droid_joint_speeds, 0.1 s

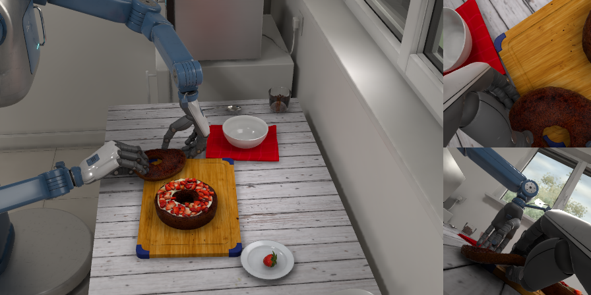R joints -32 44 -26 125 -109 -31 128, 478 -192 46, 81 26 -53, 50 17 85, 9, tips 22 50 177, 30 80 178, 6 81 178, -18 75 173, -39 77 155. L joints 68 13 -87 88 68 -87 78, 599 -113 42, -59 -3 -80, -80 -3 59, 59, tips 21 -27 177, 30 -106 178, 6 -107 178, -17 -107 173, -39 -110 155. Torso joints 404. Camera 568 -1673 1145, 10 81 -57, 99 -11 1

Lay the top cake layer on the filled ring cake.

[0.00, 0.00, 0.00, 0.00, 0.00, 0.00, 0.00, 1.00, 0.000, 0.000, 0.000, 0.000, 0.000, 0.000, 0.000, 0.000, 0.000, 0.000, 0.000, 0.000, 0.000, 0.000, 0.000, -0.03, 0.04, -0.01, 0.17, -0.04, -0.03, 0.13, 0.57, 0.000, 0.000, 0.000, 0.000, 0.000, 0.000, 0.000, 0.000, 0.000, 0.000, 0.000, 0.000, 0.000, 0.000, 0.000, 0.000]
